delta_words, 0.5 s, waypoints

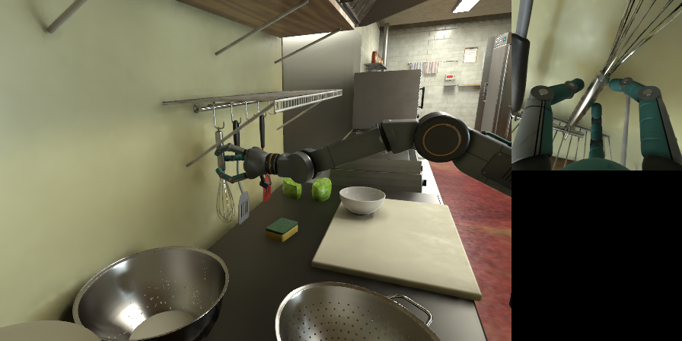R -109 210 888, -91 0 41, -41 0 -91, 43, tips 0 -30 147, 26 15 146, -26 14 146. Camera 485, -1 27 96, 100 4 0

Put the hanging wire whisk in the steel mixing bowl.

R left 6 down 1 away 3 close 1t500503500i499499500m501499500
